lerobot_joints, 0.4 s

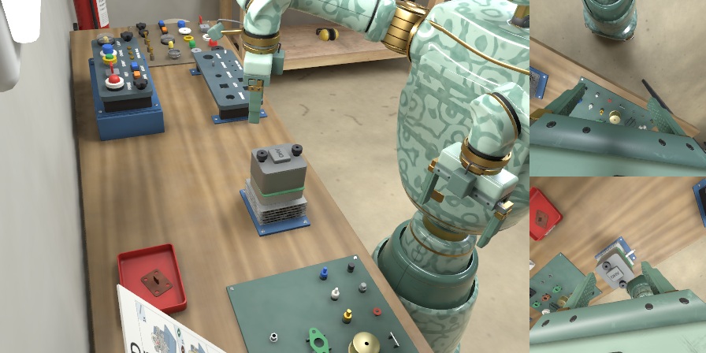R joints 114 48 -88 99 -123 129 47, 481 -251 261, 0 -2 -100, -65 -76 1, 80. L joints 131 39 -110 132 136 -88 112, 340 138 198, 0 -1 -100, 0 100 -1, 110. Torso joints 320. Base. Camera 958 368 740, -49 -59 -65, -80 59 6
{"right_j1.pos": 114.0, "right_j2.pos": 48.0, "right_j3.pos": -88.4, "right_j4.pos": 99.2, "right_j5.pos": -123.3, "right_j6.pos": 128.5, "right_j7.pos": 47.2, "right_grip.pos": 73, "left_j1.pos": 130.7, "left_j2.pos": 39.1, "left_j3.pos": -110.4, "left_j4.pos": 132.2, "left_j5.pos": 136.2, "left_j6.pos": -88.5, "left_j7.pos": 111.8, "left_grip.pos": 100, "t1.pos": 320.1, "forward.pos": 0.0, "left.pos": 0.0, "turn_left.pos": 0.0}

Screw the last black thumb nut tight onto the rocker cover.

{"right_j1.pos": 119.9, "right_j2.pos": 54.7, "right_j3.pos": -92.0, "right_j4.pos": 98.7, "right_j5.pos": -123.8, "right_j6.pos": 132.5, "right_j7.pos": 37.4, "right_grip.pos": 73, "left_j1.pos": 130.7, "left_j2.pos": 39.1, "left_j3.pos": -110.4, "left_j4.pos": 132.2, "left_j5.pos": 136.2, "left_j6.pos": -88.5, "left_j7.pos": 111.8, "left_grip.pos": 100, "t1.pos": 320.0, "forward.pos": 0.1, "left.pos": 0.0, "turn_left.pos": 0.0}
